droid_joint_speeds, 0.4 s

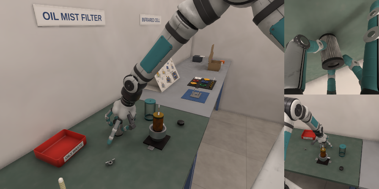R joints -13 38 102 -2 16 -3, 687 143 53, 40 8 -91, 87 29 41, 46, tips 0 -29 145, 100 -33 140, 18 24 146, -20 26 146, -89 -29 145. Torso joints 647. Base. Camera 152 486 483, 67 -62 -40, -67 -74 1

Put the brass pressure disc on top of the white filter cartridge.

[0.01, -0.16, 0.01, 0.12, 0.15, -0.21, 0.61, 0.000, -0.022, 0.003, 0.018, -0.006, -0.014, 0.014, 0.020, 0.003, -0.011, 0.016, 0.003, -0.038, -0.011, -0.022, 0.000, 0.000, 0.000, 0.000]
